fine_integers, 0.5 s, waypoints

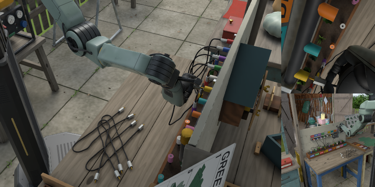R 571 -453 279, 78 56 -26, -24 -11 -96, 0, tips 22 45 128, 25 62 131, 8 54 75, -13 52 67. Base. Camera 163 -1175 980, 21 70 -68, 96 -29 0
57148,-45321,27867,-16524,8989,-6253,0,2187,4466,12783,2545,6189,13062,800,5425,7538,-1336,5198,6711,0,0,0

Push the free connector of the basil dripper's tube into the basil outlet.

57843,-46108,28468,-16528,8992,-6255,0,2577,6911,11289,3044,3788,11273,801,5382,7578,-1336,5197,6811,2,0,1
